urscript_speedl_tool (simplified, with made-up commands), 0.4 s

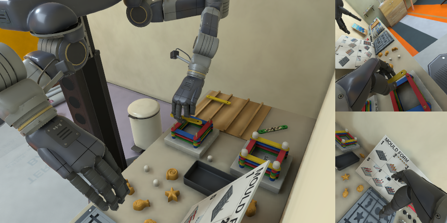R -153 344 279, 0 100 0, 90 0 -43, 96, tips 15 -12 123, 21 106 124, 4 106 125, -13 107 122, -28 104 102. L 19 485 644, 0 100 1, 59 -1 81, 14, tips 15 -32 124, 24 -62 126, 6 -60 125, -10 -41 65, -21 -39 58. Base. Camera 1397, -4 58 81, 100 7 0

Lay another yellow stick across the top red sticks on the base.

right: speedl(in_tool([0.001, 0.000, -0.001, 0.00, 0.00, 0.00]), a=5)
right: rq_move(0)
right: set_thumb([0.000, 0.000, 0.000])
right: set_index([0.000, 0.000, 0.000])
right: set_middle([0.000, 0.000, 0.000])
right: set_ring([0.000, 0.000, 0.000])
right: set_little([0.000, 0.000, 0.000])
left: speedl(in_tool([0.000, -0.019, 0.013, 0.00, 0.00, 0.00]), a=5)
left: rq_move(225)
left: set_thumb([0.000, 0.000, 0.000])
left: set_index([0.000, 0.000, 0.000])
left: set_middle([0.000, 0.000, 0.000])
left: set_ring([0.000, 0.000, 0.000])
left: set_little([0.000, 0.000, 0.000])
set_base([0.000, 0.000, 0.000])
